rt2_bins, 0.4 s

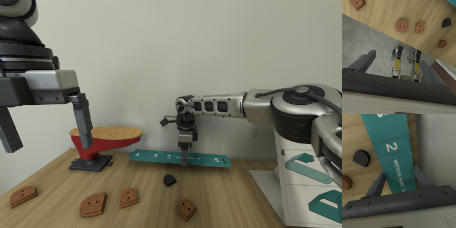R 573 -109 44, 0 0 -100, 98 -21 0, 71. L 362 179 249, 0 0 -100, 0 -100 0, 110. Base. Camera 134 -10 373, 94 -10 -33, -10 -99 0

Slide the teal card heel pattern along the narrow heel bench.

0 128 128 128 128 128 128 100 128 128 128 128 128 128 0 82 128 126
